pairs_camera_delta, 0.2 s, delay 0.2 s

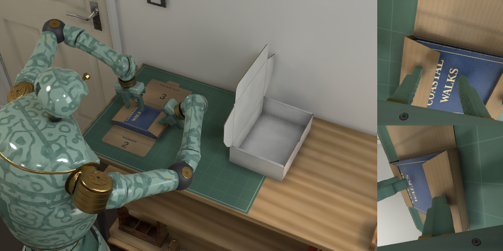R -104 -17 1960, -62 27 74, 64 71 28, 0. L -215 -75 2019, 13 72 68, 89 22 -41, 55. Base. Camera 2269, -2 -69 -72

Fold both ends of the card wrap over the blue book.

R: position x=+0 y=+0 z=+1 rotation rx=-0.1 ry=+0.1 rz=-0.1 | L: position x=+35 y=+9 z=-15 rotation rx=-1.4 ry=+0.2 rz=+0.5 grip=+50 | base forward=+0 left=+0 turn_left=+0.0
